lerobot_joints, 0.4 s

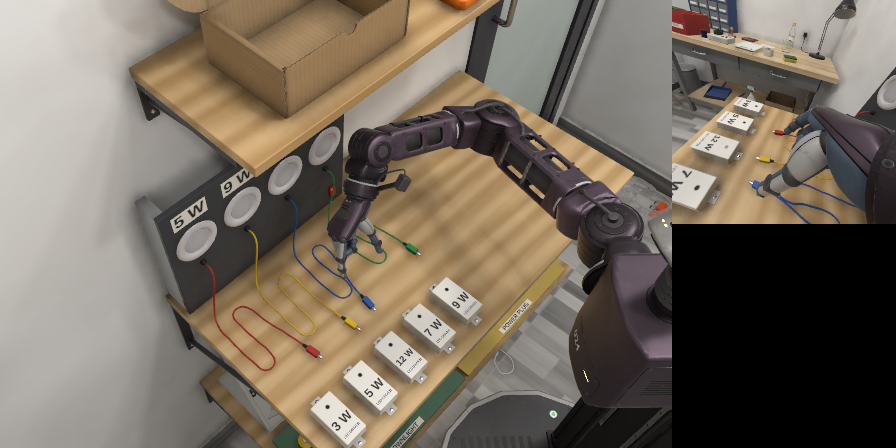R joints 77 67 -66 98 116 -68 -1, 470 -200 142, -29 37 -88, 78 62 0, 50, tips 13 -4 105, 13 81 105, 5 36 63, -9 33 56, -18 33 50. Torso joints 598. Base. Camera 531 448 1132, -2 -59 -81, -100 2 1
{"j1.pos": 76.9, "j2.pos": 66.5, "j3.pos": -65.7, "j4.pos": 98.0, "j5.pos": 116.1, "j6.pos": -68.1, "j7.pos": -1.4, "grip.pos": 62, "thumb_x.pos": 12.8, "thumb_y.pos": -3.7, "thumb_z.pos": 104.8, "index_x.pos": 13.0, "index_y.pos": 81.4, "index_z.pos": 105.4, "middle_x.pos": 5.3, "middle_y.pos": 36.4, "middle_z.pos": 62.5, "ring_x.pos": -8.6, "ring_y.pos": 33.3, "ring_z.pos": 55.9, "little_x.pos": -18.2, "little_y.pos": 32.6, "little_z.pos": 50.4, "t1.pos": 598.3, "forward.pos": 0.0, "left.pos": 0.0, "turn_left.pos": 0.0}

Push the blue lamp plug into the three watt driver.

{"j1.pos": 65.5, "j2.pos": 67.4, "j3.pos": -67.2, "j4.pos": 96.7, "j5.pos": 114.9, "j6.pos": -59.4, "j7.pos": -10.8, "grip.pos": 30, "thumb_x.pos": 12.8, "thumb_y.pos": 13.8, "thumb_z.pos": 104.5, "index_x.pos": 13.1, "index_y.pos": 65.5, "index_z.pos": 105.2, "middle_x.pos": 5.3, "middle_y.pos": 36.4, "middle_z.pos": 62.4, "ring_x.pos": -8.6, "ring_y.pos": 33.4, "ring_z.pos": 56.4, "little_x.pos": -18.0, "little_y.pos": 32.5, "little_z.pos": 50.4, "t1.pos": 598.4, "forward.pos": 0.0, "left.pos": 0.0, "turn_left.pos": 0.0}
